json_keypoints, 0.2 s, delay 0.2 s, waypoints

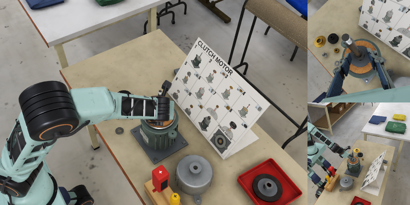R 529 49 206, 34 47 -81, 81 -59 0, 50. Base. Camera 140 -520 1130, 33 52 -79, 84 -54 0
{"arm": {"points": [488.0, -8.1, 303.0, 500.6, 69.5, 205.8, 557.4, 28.2, 205.6]}, "base": [0.0, 0.0, 0.000]}

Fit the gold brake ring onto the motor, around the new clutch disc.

{"arm": {"points": [488.5, -7.2, 423.8, 500.5, 69.3, 325.6, 557.5, 28.4, 325.8]}, "base": [0.1, 0.4, 0.000]}
